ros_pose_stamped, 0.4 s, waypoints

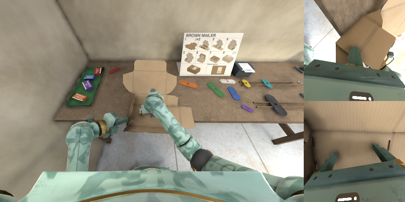R 454 5 17, 32 7 -94, 21 -98 0, 110. L 377 141 72, 57 -54 -61, 44 -43 79, 0. Base. Head 0 54. Camera 143 0 567, 58 0 -81, 0 -100 0
right_pose: {position: {x: 0.4540, y: 0.0054, z: 0.0172}, orientation: {x: -0.980, y: -0.105, z: -0.165, w: 0.018}}
right_gripper: {position: 0.1097}
left_pose: {position: {x: 0.3767, y: 0.1414, z: 0.0721}, orientation: {x: 0.826, y: 0.354, z: 0.175, w: 0.403}}
left_gripper: {position: 0.0000}
base: {forward: 0.0000, left: 0.0000, turn_left: 0.000}
head: {pan: 0.000, tilt: 0.951}

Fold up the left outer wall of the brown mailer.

right_pose: {position: {x: 0.4528, y: 0.0052, z: 0.0070}, orientation: {x: -0.981, y: -0.110, z: -0.160, w: 0.023}}
right_gripper: {position: 0.1100}
left_pose: {position: {x: 0.3763, y: 0.2036, z: 0.0494}, orientation: {x: 0.826, y: 0.353, z: 0.173, w: 0.404}}
base: {forward: 0.0000, left: -0.0001, turn_left: 0.000}
head: {pan: 0.002, tilt: 0.951}
